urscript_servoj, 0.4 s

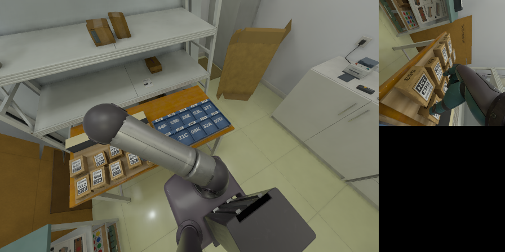R joints -47 54 -25 135 -31 -66 -35, 392 204 865, 61 2 -79, -4 100 0, 64, tips 15 -7 124, 15 100 125, 7 44 75, -10 40 66, -21 39 60. Torso joints 746. Base. Camera 4 122 1619, 49 -27 -83, -47 -88 0
servoj([-0.8242, 0.9509, -0.4327, 2.3610, -0.5428, -1.1534, -0.6115])
rq_move(85)
set_thumb([0.015, -0.007, 0.124])
set_index([0.015, 0.100, 0.125])
set_middle([0.007, 0.044, 0.075])
set_ring([-0.010, 0.040, 0.066])
set_little([-0.021, 0.039, 0.060])
set_torso([0.746])
set_base([0.000, 0.000, 0.0000])

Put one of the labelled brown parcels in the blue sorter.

servoj([-0.7820, 1.1470, -0.3741, 2.2755, -0.4651, -1.2560, -0.6635])
rq_move(86)
set_index([0.015, 0.100, 0.126])
set_middle([0.006, 0.044, 0.074])
set_ring([-0.011, 0.040, 0.066])
